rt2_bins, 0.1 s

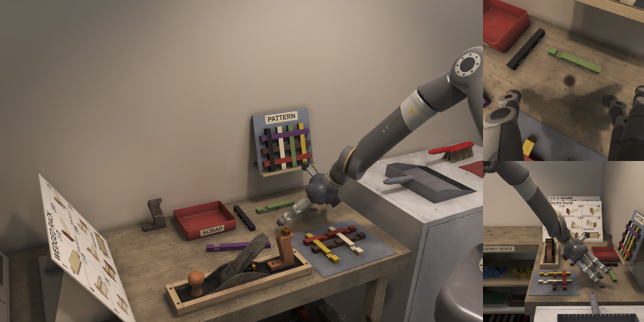R 709 -173 52, 61 3 -79, 4 -100 0, 152, tips 0 -92 176, 30 125 157, 0 91 178, -30 125 156. Base. Camera -20 894 793, 62 -67 -41, -73 -68 1

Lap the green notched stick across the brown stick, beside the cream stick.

0 142 126 128 128 129 111 0 128 128 128 128 128 128 128 128 128 128 128 128 128 128 128
